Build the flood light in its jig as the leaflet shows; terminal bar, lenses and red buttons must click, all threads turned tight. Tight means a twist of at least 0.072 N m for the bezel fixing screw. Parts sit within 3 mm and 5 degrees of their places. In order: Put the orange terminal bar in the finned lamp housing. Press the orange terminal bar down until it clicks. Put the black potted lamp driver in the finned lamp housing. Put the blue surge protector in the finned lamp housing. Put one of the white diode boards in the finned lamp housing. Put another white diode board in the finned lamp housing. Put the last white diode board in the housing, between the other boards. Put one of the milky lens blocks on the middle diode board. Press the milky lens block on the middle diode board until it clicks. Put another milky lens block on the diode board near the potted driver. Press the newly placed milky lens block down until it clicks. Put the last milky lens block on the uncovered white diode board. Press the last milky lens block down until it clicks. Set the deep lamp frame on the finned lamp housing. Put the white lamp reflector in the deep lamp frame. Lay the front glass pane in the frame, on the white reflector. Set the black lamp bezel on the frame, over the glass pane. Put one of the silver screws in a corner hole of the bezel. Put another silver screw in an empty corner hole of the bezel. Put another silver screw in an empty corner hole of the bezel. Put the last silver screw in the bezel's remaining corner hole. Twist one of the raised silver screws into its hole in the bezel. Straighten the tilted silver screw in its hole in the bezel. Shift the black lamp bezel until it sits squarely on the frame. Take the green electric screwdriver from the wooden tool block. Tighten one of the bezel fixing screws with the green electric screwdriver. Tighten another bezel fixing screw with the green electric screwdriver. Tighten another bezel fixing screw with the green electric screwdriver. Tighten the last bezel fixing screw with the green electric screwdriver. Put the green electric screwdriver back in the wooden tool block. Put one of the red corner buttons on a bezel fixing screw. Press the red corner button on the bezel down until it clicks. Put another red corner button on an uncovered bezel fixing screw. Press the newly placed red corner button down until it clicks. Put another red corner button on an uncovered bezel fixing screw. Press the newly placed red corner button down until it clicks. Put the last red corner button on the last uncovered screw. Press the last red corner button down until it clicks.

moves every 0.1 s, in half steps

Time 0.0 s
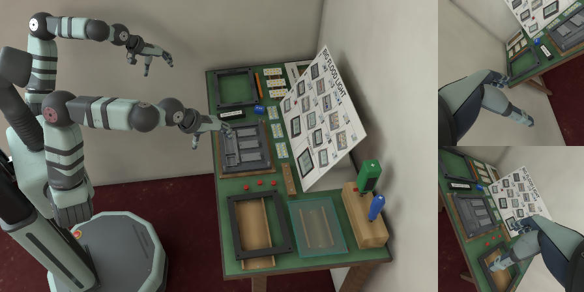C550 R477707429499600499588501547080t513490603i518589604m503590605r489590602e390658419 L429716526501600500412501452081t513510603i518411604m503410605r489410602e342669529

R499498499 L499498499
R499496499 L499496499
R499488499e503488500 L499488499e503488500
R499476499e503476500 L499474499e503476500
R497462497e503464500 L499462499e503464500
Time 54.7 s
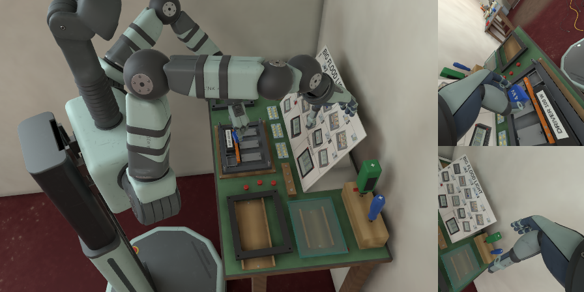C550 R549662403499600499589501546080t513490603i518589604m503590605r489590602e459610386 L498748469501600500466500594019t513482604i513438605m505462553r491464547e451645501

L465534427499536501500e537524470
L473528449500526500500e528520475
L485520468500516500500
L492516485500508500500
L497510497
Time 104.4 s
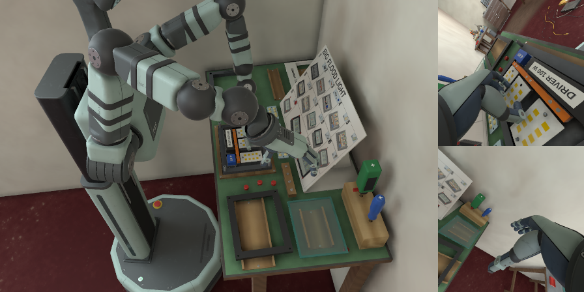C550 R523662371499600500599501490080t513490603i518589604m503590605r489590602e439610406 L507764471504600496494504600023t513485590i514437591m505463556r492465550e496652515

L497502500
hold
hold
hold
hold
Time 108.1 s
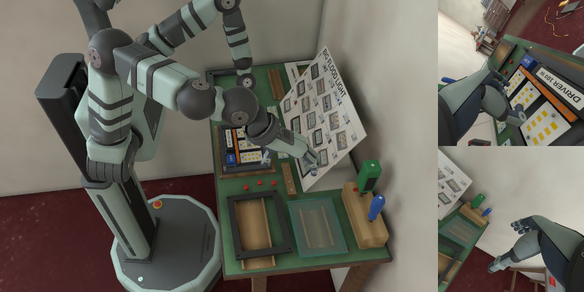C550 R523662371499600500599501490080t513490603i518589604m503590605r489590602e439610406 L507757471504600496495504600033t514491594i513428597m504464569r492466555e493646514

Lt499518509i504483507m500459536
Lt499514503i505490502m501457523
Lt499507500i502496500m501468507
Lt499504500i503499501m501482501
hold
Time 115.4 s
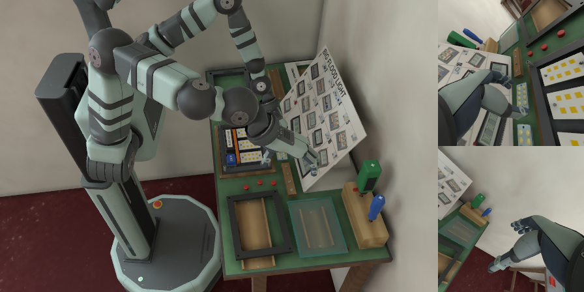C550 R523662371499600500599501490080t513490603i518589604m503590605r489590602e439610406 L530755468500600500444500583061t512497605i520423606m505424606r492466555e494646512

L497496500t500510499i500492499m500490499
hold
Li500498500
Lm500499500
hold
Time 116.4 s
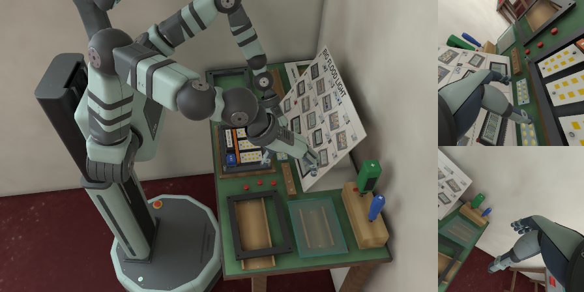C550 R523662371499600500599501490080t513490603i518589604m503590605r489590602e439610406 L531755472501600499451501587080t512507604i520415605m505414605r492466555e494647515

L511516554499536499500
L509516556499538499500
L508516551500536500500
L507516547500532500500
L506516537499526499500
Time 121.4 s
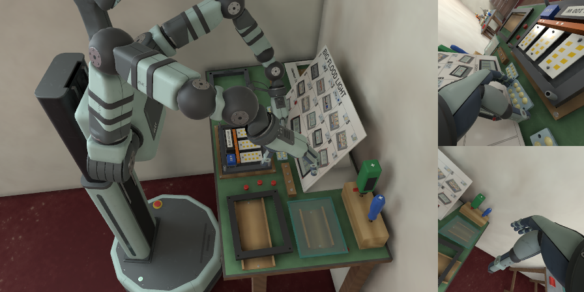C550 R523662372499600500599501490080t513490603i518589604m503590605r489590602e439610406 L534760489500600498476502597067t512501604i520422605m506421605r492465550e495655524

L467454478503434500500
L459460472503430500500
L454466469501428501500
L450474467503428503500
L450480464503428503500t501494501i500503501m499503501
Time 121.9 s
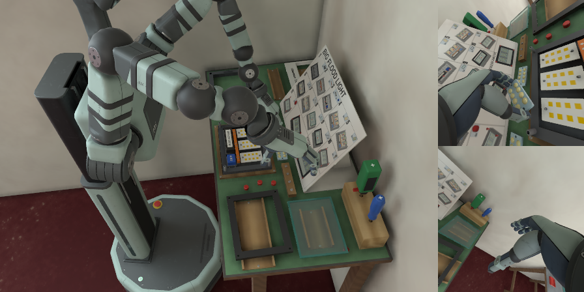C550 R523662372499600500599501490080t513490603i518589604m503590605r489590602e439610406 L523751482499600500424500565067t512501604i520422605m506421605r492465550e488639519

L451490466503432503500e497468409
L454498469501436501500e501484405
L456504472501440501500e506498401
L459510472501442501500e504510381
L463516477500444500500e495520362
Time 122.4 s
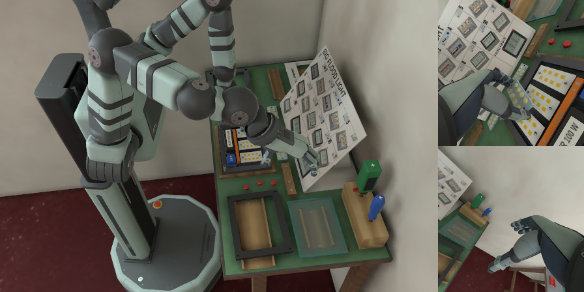C550 R523662371499600500599501490080t513490603i518589604m503590605r489590602e439610406 L511751474497600500401497515067t513501605i520422606m505422606r492465550e488635494

L474522483500456500500e494530385
L484526491500470500500e505536434
L492524497e517532483
L496518501e518526505
L500508503499498499500
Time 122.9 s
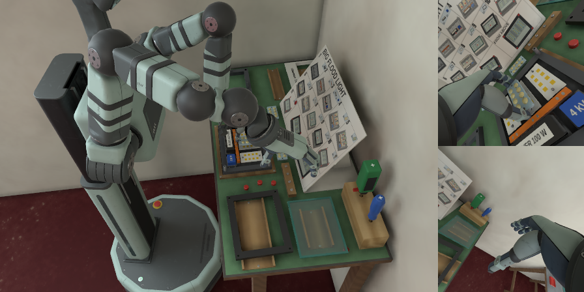C550 R523662371499600500599501490080t513490603i518589604m503590605r489590602e439610406 L508757471497600499400497492067t513501605i520422606m505422606r492465550e489642479

hold
hold
hold
hold
Lt499494500i500504500m501503499
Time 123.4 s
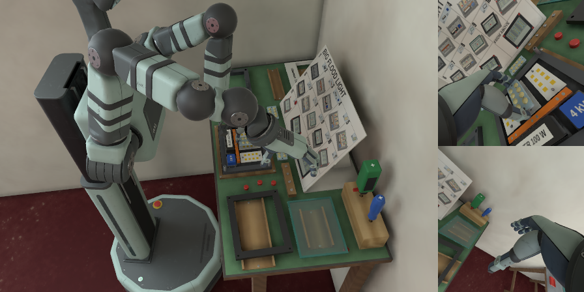C550 R523662371499600500599501490080t513490603i518589604m503590605r489590602e439610406 L508757471498600499400498492067t513501605i520422606m505422606r492465550e490643479

hold
hold
L497506503501500499500
L498510504504500499500
L497510503
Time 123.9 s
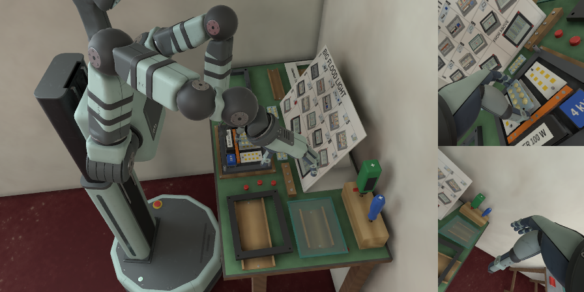C550 R523662371499600500599501490080t513490603i518589604m503590605r489590602e439610406 L508758472498600500400498492067t512501604i520422605m506422605r492465550e490644477

L499506501
Le507508507
hold
Le506506510
Lt501493500i500503500
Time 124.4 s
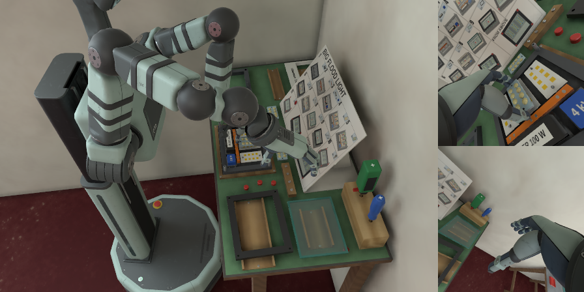C550 R523662371499600500599501490080t513490603i518589604m503590605r489590602e439610406 L508759472498600501400498492067t512501604i520422605m506422605r492465550e491646478

hold
hold
hold
L500500500499498499500
L500502500495496497500
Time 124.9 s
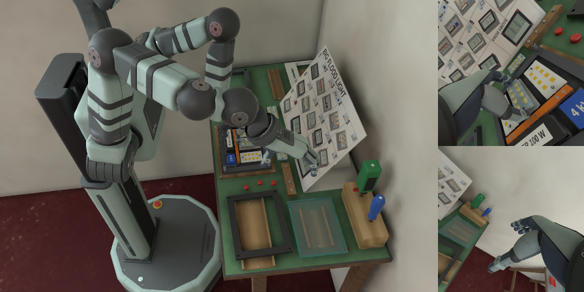C550 R523662371499600500599501490080t513490603i518589604m503590605r489590602e439610406 L508759472498600500400498491066t512500604i520421605m506421605r492465550e491646478

hold
L499504501t501495501
hold
L497504500
hold
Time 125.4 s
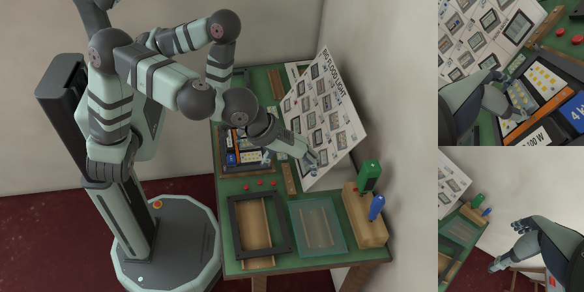C550 R523662371499600500599501490080t513490603i518589604m503590605r489590602e439610406 L508760472499600498401499490067t513501604i520422605m506422605r492465550e492647478

L499502501
L499502501
hold
hold
L499496501500502503500
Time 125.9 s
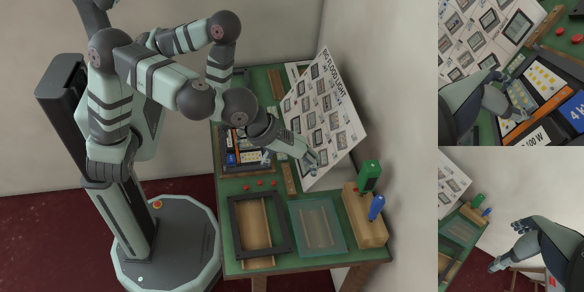C550 R523662371499600500599501490080t513490603i518589604m503590605r489590602e439610406 L508761472499600498400499490067t513501604i520422605m506422605r492465550e492648478

L497492503500502506500
L497494503501502504500
hold
hold
hold
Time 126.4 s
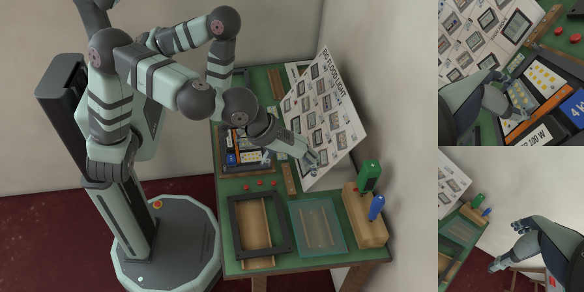C550 R523662371499600500599501490080t513490603i518589604m503590605r489590602e439610406 L508760472497600499400497491067t513501604i520422605m506422605r492465550e492646480

hold
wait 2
L500500500500500497500
hold
L497502500
L497504500
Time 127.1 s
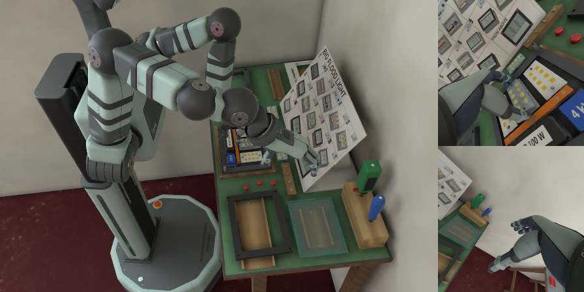C550 R523662371499600500599501490080t513490603i518589604m503590605r489590602e439610406 L508760472498600499400498491067t513501604i520422605m506422605r492465550e492647479

hold
L499502501
Lt499493501m499503501
hold
hold
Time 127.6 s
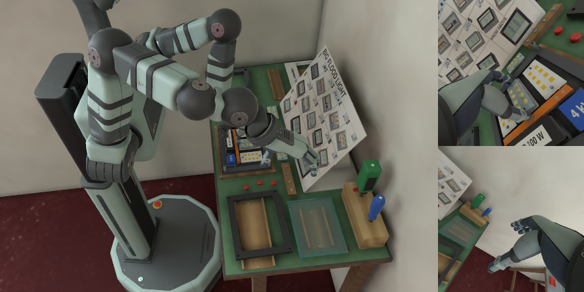C550 R523662371499600500599501490080t513490603i518589604m503590605r489590602e439610406 L508761472498600499400498491067t513501604i520422605m505422605r492465550e492647479

Lt500497500i500501500m500501499
L499498501t501500500i501500500m501500499
Lt500501500i500499500m501499500
L499496501i500499500m500499500
L497494500t500501500i500499500m500499500
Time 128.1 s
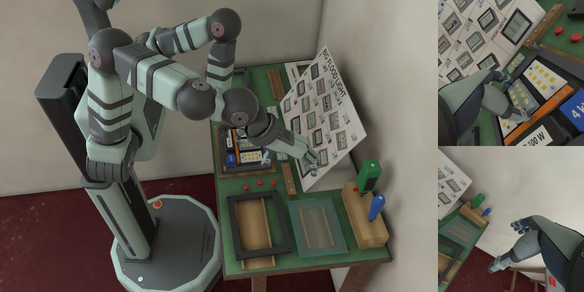C550 R523662371499600500599501490080t513490603i518589604m503590605r489590602e439610406 L508761472498600499400498491069t513503604i520421605m506421605r492465550e492647479

L497492500t500501500i500498500m500498500
L497492500t500504500i500495500m500495500
L501490501t500502500r500501502
L515492502r500501504
L530496503t500499500
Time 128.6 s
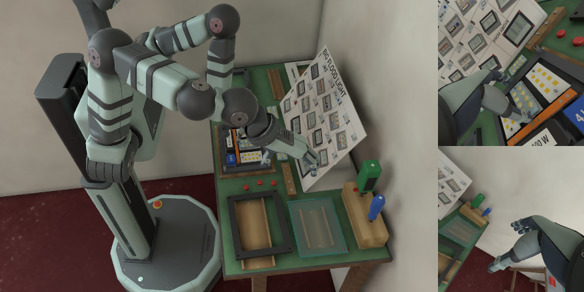C550 R523662371499600500599501490080t513490603i518589604m503590605r489590602e439610406 L510759472498600499400498491077t513506604i520416605m506416605r492466553e491645481

L534498505r500500503
L531500502
L528498502
L525498504
L515498502
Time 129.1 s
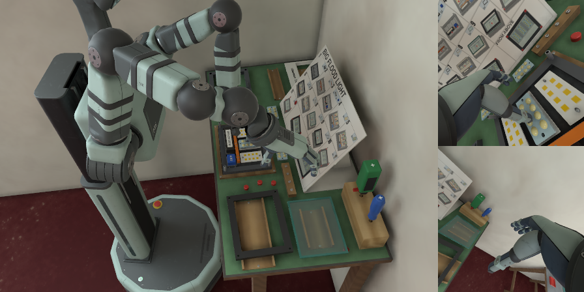C550 R523662371499600500599501490080t513490603i518589604m503590605r489590602e439610406 L518758473498600499400498491077t513505604i520416605m506416605r492466555e493644487

hold
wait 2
L499502501
L499504501
L499510501
L499514501
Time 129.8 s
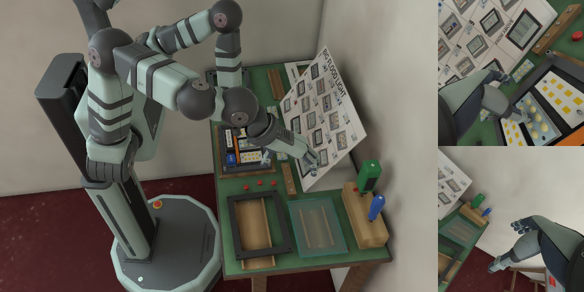C550 R523662371499600500599501490080t513490603i518589604m503590605r489590602e439610406 L518760473498600499400498491077t513506604i520416605m506416605r492466555e493645487

L497514500
L496516501
L496516501t501497501
Lt501496501
Lt502495501
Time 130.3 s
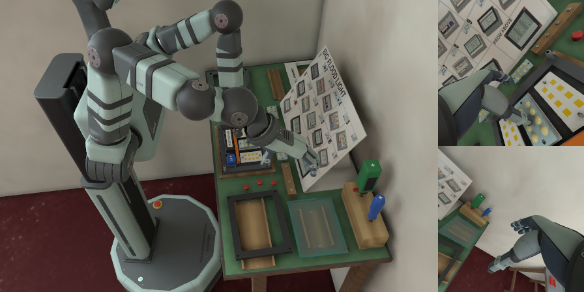C550 R523662371499600500599501490080t513490603i518589604m503590605r489590602e439610406 L519760472497600499400496491080t511509603i520416605m506416605r492466555e494646488

Lt502494502
L491514502502500496500t502493502
L493516504t503492502
L493520504t503492502
Lt503492502
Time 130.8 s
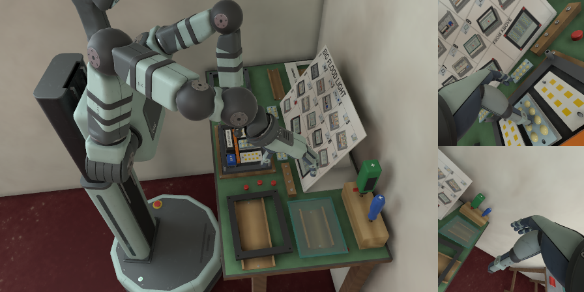C550 R523662371499600500599501490080t513490603i518589604m503590605r489590602e439610406 L519760472496600499400496492079t511508604i520416605m506416605r492466555e494646488

L493520504t503491502
Lt504491502
Lt504490502
L493518504
L493508504t504490502
L494498502t504490502
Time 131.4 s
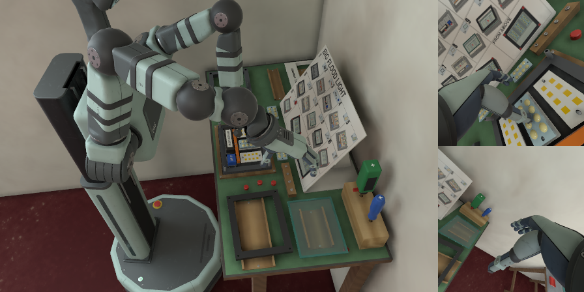C550 R523662371499600500599501490080t513490603i518589604m503590605r489590602e439610406 L519760472495600499400495492077t512506604i520416605m506416605r492466555e494646488

L497492503t504491502
L499486501
L497486500
L497486500t499502499
L499490501t498507498
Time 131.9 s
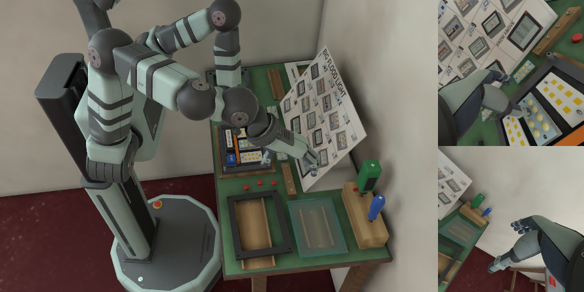C550 R523662371499600500599501490080t513490603i518589604m503590605r489590602e439610406 L518757472498600500400498491070t515498606i520416605m506416605r492466555e492644487

L499494501t497507498
Lt498505499
L499498501
hold
hold
L499486508500510500500t500501500
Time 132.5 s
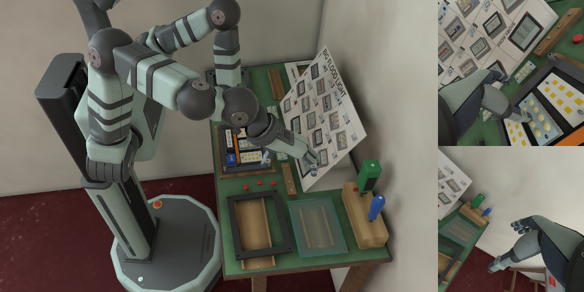C550 R523662371499600500599501490080t513490603i518589604m503590605r489590602e439610406 L518757473498600500400498492076t513505604i520416605m506416605r492466555e492643487

L504472520500522500500t500502500i499498500m499498500
L511472536500538500500
L514480549499552499500e488486634
L516488558499558499500e481502650
L519492558499560499500
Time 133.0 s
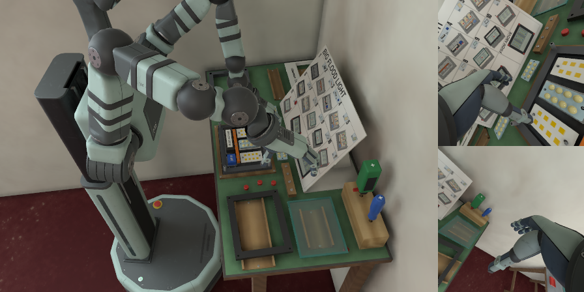C550 R523662371499600500599501490080t513490603i518589604m503590605r489590602e439610406 L522752482498600501403498526080t513507604i520414605m505414605r492466555e489638513

L519498558499564499500
L519502561499568496500
L520508562499570496500
L520516562497570497500
L520522562499570499500
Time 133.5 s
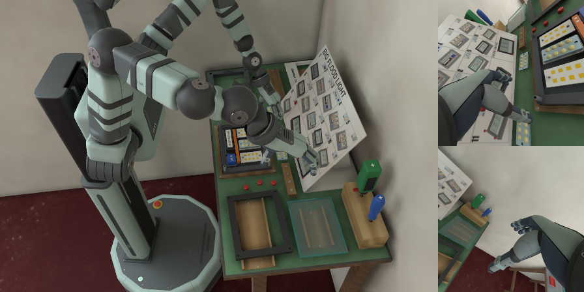C550 R523662372499600500599501490080t513490603i518589604m503590605r489590602e439610406 L527753498501600500434501575080t513507604i520414605m505414605r492466555e483645538

L519526561499570499500
L517526555499566499500
L514526549500558500500
L510522539499548501500
L508518527499536501500
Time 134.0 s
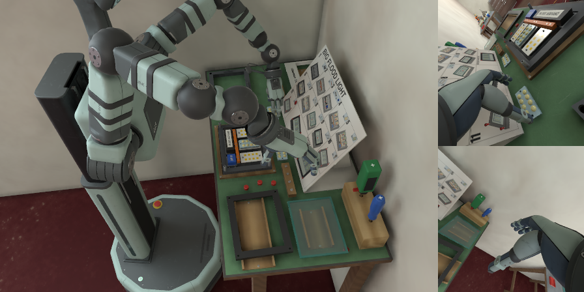C550 R523662372499600500599501490080t513490603i518589604m503590605r489590602e439610406 L532761513500600498486502599080t513507604i520414605m505414605r492466555e488658539

L503516516500522500500
L500512506
L499508499
hold
hold
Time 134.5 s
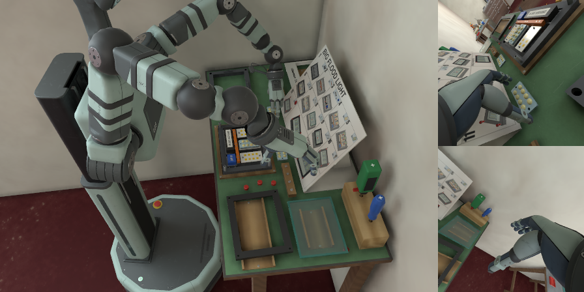C550 R523662372499600500599501490080t513490603i518589604m503590605r489590602e439610406 L533763514500600498492502600080t513507604i520414605m505414605r492466555e490662539

L499498499
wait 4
L497498497
hold
L497498497
hold
hold
hold
L497506497
L497514497
L497516497
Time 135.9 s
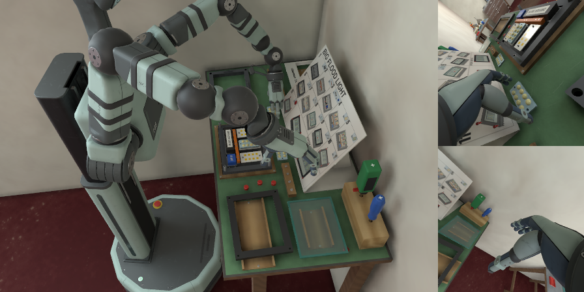C550 R523662372499600500599501490080t513490603i518589604m503590605r489590602e439610406 L533765514500600498492502600080t513507604i520414605m505414605r492466555e490664539

L499516499
L499512499
L496510498
L497506500
L499502499
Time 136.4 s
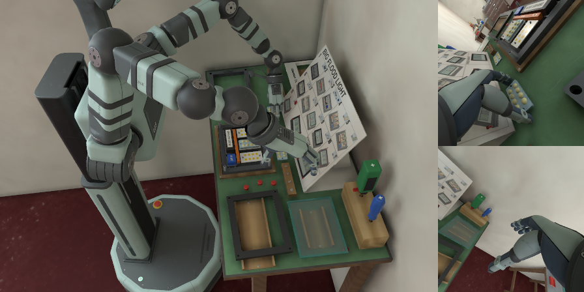C550 R523662372499600500599501490080t513490603i518589604m503590605r489590602e439610406 L533768514500600498492502600080t513507604i520414605m505414605r492466555e491666539

L499502499
hold
Lm500500501
hold
Lt500497501i500503501m500503501
L497502500t500494500i500506500m500505500
hold
Li500504500m500505500
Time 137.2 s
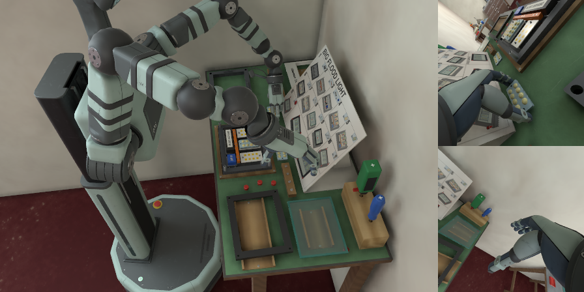C550 R523662371499600500599501490080t513490603i518589604m503590605r489590602e439610406 L533768514501600498492502600073t513504604i519420605m505417605r492466555e491667539

Lt500494500i501505500m500506500
Lt500493500i500505500
Lt500493501i500505500m500506501
Lt500498500i500499500m500506500
hold
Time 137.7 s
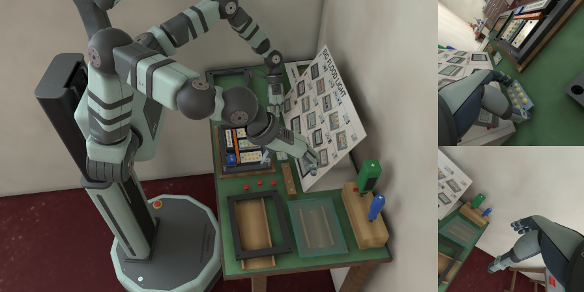C550 R523662371499600500599501490080t513490603i518589604m503590605r489590602e439610406 L533768514501600498492502600068t513502604i520422605m505421605r492466555e491666539

Lm500505500
Lt500495501i500503500m500501500
Lt500492501m500502500r500500498
hold
Lr500500498
Lr500500498
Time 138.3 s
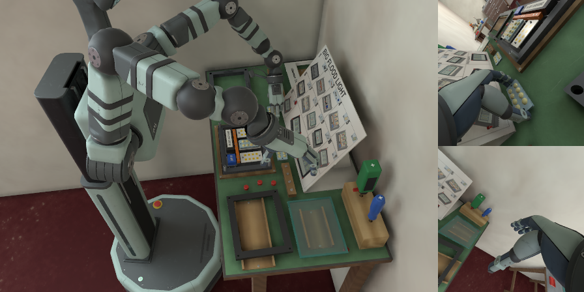C550 R523662371499600500599501490080t513490603i518589604m503590605r489590602e439610406 L533768514501600498492502600067t513502604i520422605m505422605r492466553e491666538

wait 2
L497498500r500499498
L496492498499498501500
L492482494499490501500
L487472488500478500500
L480464480501462499500
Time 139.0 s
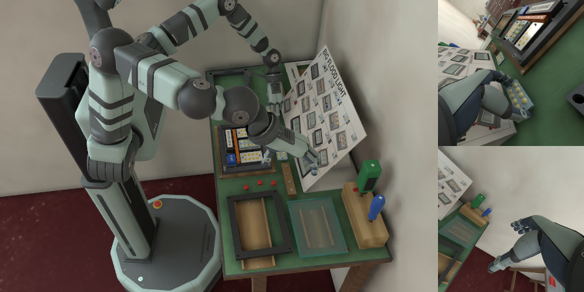C550 R523662372499600500599501490080t513490603i518589604m503590605r489590602e439610406 L532765513500600498485502599067t513501604i520422605m505422605r492465550e490662539

L473456473501448499500
L469450468503440500500
L467448465501434501500
L463450461501432501500e458442507
L459456459501432501500e468446494
